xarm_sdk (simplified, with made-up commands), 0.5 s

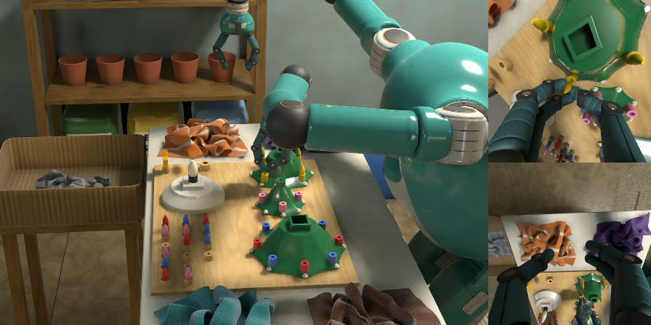R 462 -443 964, 0 0 -100, -100 -1 0, 47, tips 0 -32 145, 12 32 147, -12 31 147. L 419 -103 831, 26 -8 -96, -81 52 -26, 0, tips 0 8 144, 12 -12 148, -12 1 143. Base. Camera 631 1543 1714, -9 -88 -47, -100 9 1
right.set_servo_cartesian([461.9, -443.3, 964.2, -180.0, -0.1, -89.5])
right.set_gripper_position(314)
right.move_thumb(0.0, -32.2, 145.3)
right.move_index(11.5, 31.8, 146.7)
right.move_middle(-11.5, 31.2, 146.5)
left.set_servo_cartesian([418.9, -102.9, 831.1, -165.1, 4.2, -121.7])
left.set_gripper_position(0)
left.move_thumb(0.0, 7.9, 144.1)
left.move_index(11.5, -11.8, 147.6)
left.move_middle(-11.5, 0.9, 142.7)
base.move(0.0, 0.0, 0.0)

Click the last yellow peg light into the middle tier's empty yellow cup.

right.set_servo_cartesian([462.0, -443.5, 964.1, -180.0, -0.1, -89.5])
right.set_gripper_position(316)
right.move_thumb(0.0, -32.0, 145.0)
right.move_index(11.5, 32.2, 146.7)
right.move_middle(-11.5, 30.7, 146.4)
left.set_servo_cartesian([419.1, -102.9, 808.4, -165.1, 4.3, -121.7])
left.move_thumb(0.0, -6.2, 138.0)
left.move_index(11.5, 12.1, 135.6)
left.move_middle(-11.5, 7.1, 138.8)
base.move(-0.1, -0.1, 0.0)
